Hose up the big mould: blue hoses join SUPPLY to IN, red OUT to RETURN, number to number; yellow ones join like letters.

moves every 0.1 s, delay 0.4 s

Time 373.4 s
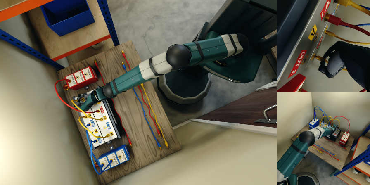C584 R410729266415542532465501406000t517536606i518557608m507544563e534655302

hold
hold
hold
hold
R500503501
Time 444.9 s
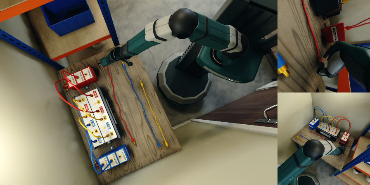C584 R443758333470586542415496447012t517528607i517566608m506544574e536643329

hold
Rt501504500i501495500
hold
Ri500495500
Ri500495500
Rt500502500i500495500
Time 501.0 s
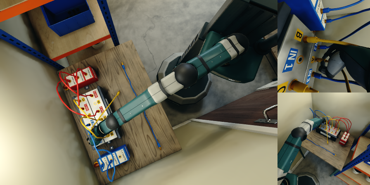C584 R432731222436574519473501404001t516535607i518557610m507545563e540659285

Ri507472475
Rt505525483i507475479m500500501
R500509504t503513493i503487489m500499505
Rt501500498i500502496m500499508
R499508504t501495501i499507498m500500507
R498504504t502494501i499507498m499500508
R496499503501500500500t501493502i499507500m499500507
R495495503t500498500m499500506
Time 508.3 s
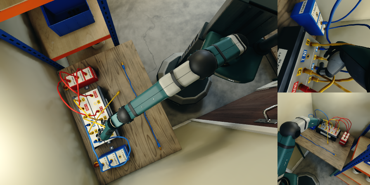C584 R446724230435574519474502403012t518528607i517568608m506544575e550639290

R550484502
R554484497
R544494497
R531502504
R530497512501498500500
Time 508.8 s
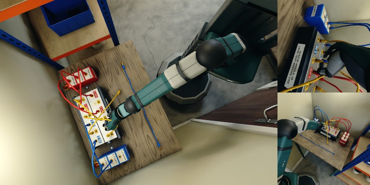C584 R455725243437574522472505404011t518528607i518566608m506544575e555630296

R532496521505497500500
R527502526509495500500
R513511526512493500500
R502516523514492501500
R496519521515492500500
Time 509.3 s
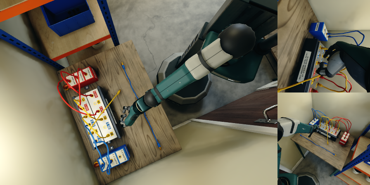C584 R476720248434573519476503403011t518528607i518566608m506544575e567619301

R494520521515491500500
R494519521515491500500
R494520522515491499500
R492523522515490499500
R490527521514491499500
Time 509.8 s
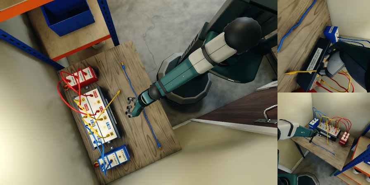C584 R480726260431567526488526404011t518528607i518566608m506544575e569616305

R488529517510493499500
R487529513507496499500
R489524508
R492518504
R495509501
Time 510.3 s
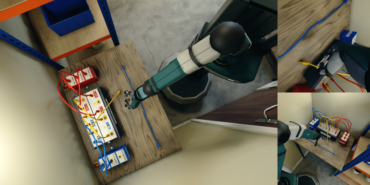C584 R476739271427561530505549413011t518528607i518566608m506544575e562621304

R498503501500500500500
R500500500
hold
hold
hold
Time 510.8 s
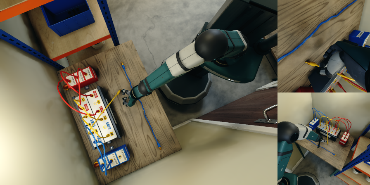C584 R471748274426560532507553416011t518528607i518566608m506544575e553628302

R497505505500501500500
R494511509500502500500
R490515512500503500500
R487515512500504499500
R486512509
R485507505500502500500
R488504502
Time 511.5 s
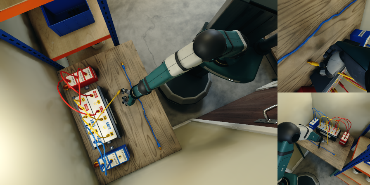C584 R470750276427560533506553416011t518528607i518566608m506544575e552630302

R492502502
hold
hold
hold
Rt500504500i500494500
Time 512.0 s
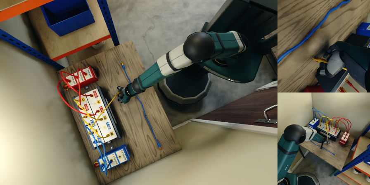C584 R463756280429560536502553415011t518528607i518566608m506544575e546635303

hold
hold
Rt500502500i501494500
Rt500502500i501494500
Rt500498500
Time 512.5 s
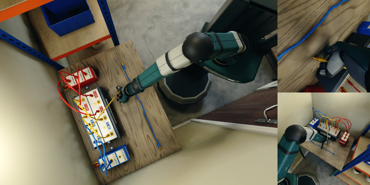C584 R463756280429560536502554416011t518528607i518566608m506544575e546636303

Rt501508495i502491494m500500498
Rt502519489i503484487m500500497
Rt504527482i505479481
Rt503525483i504479484m500500497
Rt504526483i505477484m500500497
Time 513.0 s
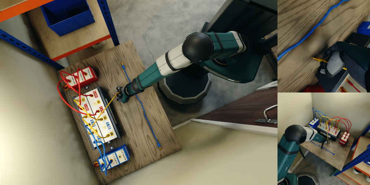C584 R463756280429560536502554416003t518532607i519558609m506544574e546636303

Rm500500497
Ri505477483m500500497
hold
Rt503525482m500500497
R500497500
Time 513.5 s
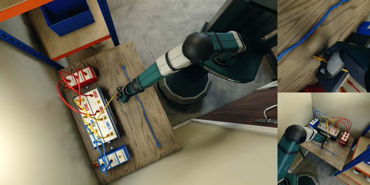C584 R463756280429560536502554416001t518534606i519556607m506544570e546636303

R500490500m500500497
R499478499499501501500
R499466499497503502500m500501498
R498462498494505504500
R497466496490508506500
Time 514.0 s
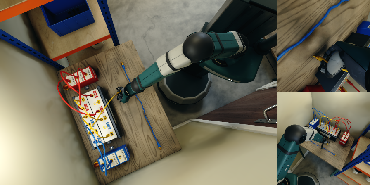C584 R462755280429560536502554416000t518535606i519556608m506544566e546636303

R496472495487510507500
R495476495486510508500
R495478495486509508500
R495479494485509508500
R495479494485509508500
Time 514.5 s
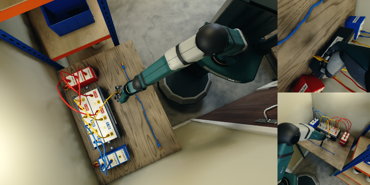C584 R462738279428559536491544410001t518535606i519556608m506545564e553627306

R495478495485508507500
R491479494485507507500
R483481491485507507500
R471488487487505506500
R459497484493503503500
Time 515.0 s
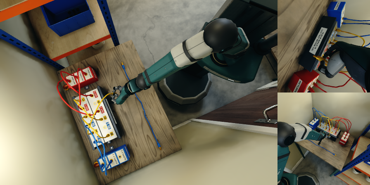C584 R459727276426558533471516406001t518535606i519556608m506545564e558623308

R454504484
R458508485
R468509488500500501500
R478510491
R487508494
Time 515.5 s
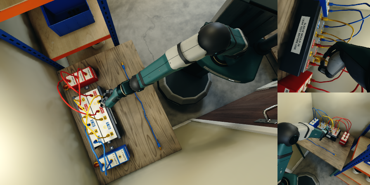C584 R445721269424558528462494408001t518535606i519556608m506545564e554626306

R494504497
R499501499t504526481i506475481m500500499
hold
hold
hold
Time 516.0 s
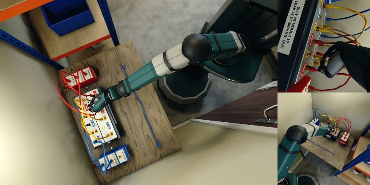C584 R431725265423558528462494408001t518535606i519556608m506545564e545637303

R502503500501500499500
R503505500502499499500
R503506499502499499500
R502505499502499499500
R501503500
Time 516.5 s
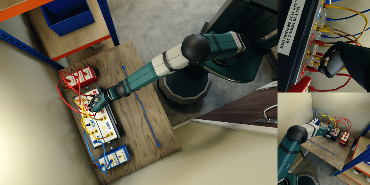C584 R431725264423558528462494408001t518535606i519556608m506545563e544638303

hold
hold
R499504500
R499506500
R497505500
R496504500
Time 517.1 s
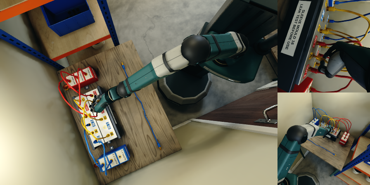C584 R433727264424558528463497407001t518535606i519556608m506545563e544638302

R494505499
R493505499
R494505500
hold
R499505501
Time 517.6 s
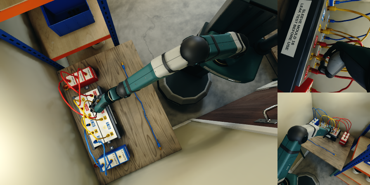C584 R432728264424558528463497407001t518535606i519556608m506545563e543639302

R502506501
R504508502
R506510502501500499500
hold
hold
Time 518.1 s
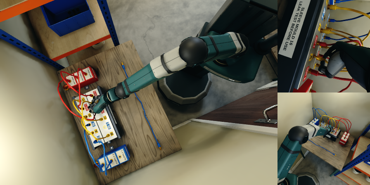C584 R431729263424558528463497407001t517535606i519556608m506545563e543641301

R502510501
hold
hold
R502507501
R502504501
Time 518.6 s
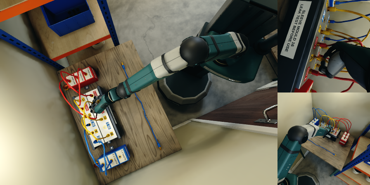C584 R432729263424558528463496407000t516535606i518557608m506545563e543640301

R502500501
R502497501
R502496500
hold
hold
